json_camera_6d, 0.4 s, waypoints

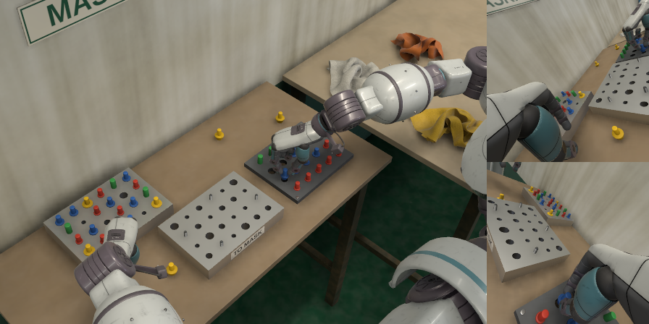R 115 20 1588, -7 68 73, -98 -19 8, 0, tips 22 43 153, 24 72 155, 9 54 84. L -252 208 1302, -5 51 86, 12 86 -50, 11, tips 21 -36 153, 23 -80 155, 9 -54 93. Base. Camera 2031, 1 -69 -72
{"right": {"position": [0.115, 0.020, 1.588], "rotation": [-0.196, 0.704, -0.682, -0.978, -0.191, 0.083], "gripper": 0.000, "thumb": [0.022, 0.043, 0.153], "index": [0.024, 0.072, 0.155], "middle": [0.009, 0.054, 0.084]}, "left": {"position": [-0.252, 0.208, 1.302], "rotation": [0.991, -0.083, 0.103, 0.123, 0.858, -0.498], "gripper": 0.011, "thumb": [0.021, -0.036, 0.153], "index": [0.023, -0.080, 0.155], "middle": [0.009, -0.054, 0.093]}, "base": [0.000, 0.000, 0.000]}

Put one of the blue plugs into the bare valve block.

{"right": {"position": [0.093, 0.008, 1.532], "rotation": [-0.195, 0.704, -0.683, -0.978, -0.190, 0.083], "gripper": 0.000, "thumb": [0.022, 0.047, 0.151], "index": [0.025, 0.068, 0.153], "middle": [0.008, 0.054, 0.084]}, "left": {"position": [-0.252, 0.208, 1.302], "rotation": [0.991, -0.083, 0.103, 0.123, 0.858, -0.498], "gripper": 0.011, "thumb": [0.021, -0.036, 0.153], "index": [0.023, -0.080, 0.154], "middle": [0.008, -0.054, 0.093]}, "base": [0.000, 0.000, 0.000]}
